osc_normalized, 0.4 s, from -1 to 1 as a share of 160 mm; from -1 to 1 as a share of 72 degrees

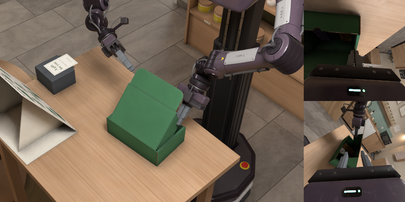R 394 -150 212, 15 91 -39, 58 24 78, 40. L 423 102 130, 68 -1 -73, 1 100 0, 2. Base. Camera 1365 726 1385, -55 -43 -72, -64 76 3

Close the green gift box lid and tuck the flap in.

[0.024, 0.048, 0.048, 0.134, 0.086, -0.011, 0.28, 0.000, 0.000, 0.000, 0.000, 0.000, 0.000, 0.99, 0.000, 0.000, 0.000]
